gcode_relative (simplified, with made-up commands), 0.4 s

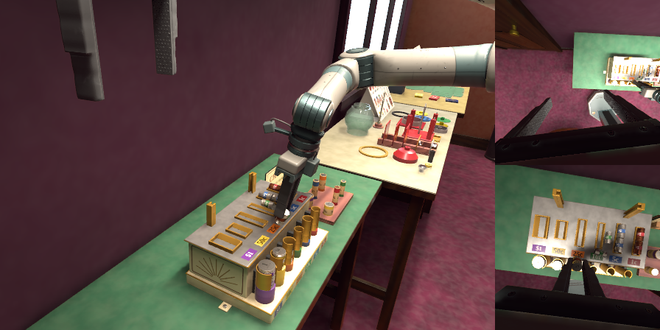R 589 -36 195, 18 -4 -98, -20 -98 0, 24. L 686 376 585, 0 0 -100, 0 -100 0, 128. Base. Camera 431 725 673, 29 -86 -43, -94 -33 4

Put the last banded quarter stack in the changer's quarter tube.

T1 G91 G1 X-11.5 Y2.0 Z-26.6 A3.2 B14.5 C0.4 S14.8
